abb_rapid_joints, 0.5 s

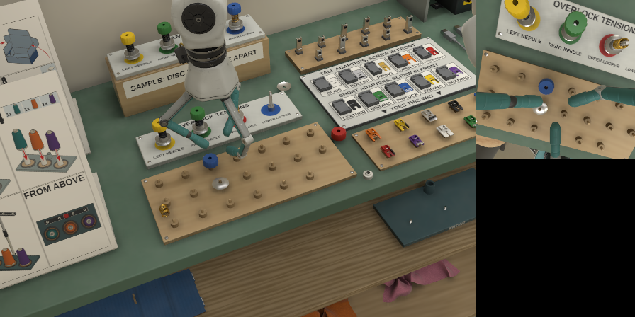R joints 35 112 -63 99 -74 61 -8, 295 -610 41, 0 0 -100, -100 9 0, 40, tips 0 -26 168, 22 13 168, -23 13 168. Torso joints 351. Base. Camera 368 112 732, -10 -71 -70, -97 22 -9
MoveAbsJ [35.4,112.2,-62.7,98.7,-74.0,61.3,-7.6], vmax, fine, tool0;
g_MoveTo 39.6;
Set_thumb [0.0,-26.4,167.8];
Set_index [22.4,13.4,167.7];
Set_middle [-22.8,12.7,167.7];
Set_torso [350.6];
Set_base [0.0,0.0,0.0];

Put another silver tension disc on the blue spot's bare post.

MoveAbsJ [34.4,110.4,-61.8,100.2,-76.7,60.6,-6.8], vmax, fine, tool0;
g_MoveTo 39.5;
Set_thumb [0.0,-26.6,167.5];
Set_index [23.1,13.4,167.3];
Set_middle [-23.2,12.8,167.6];
Set_base [0.0,0.1,0.0];
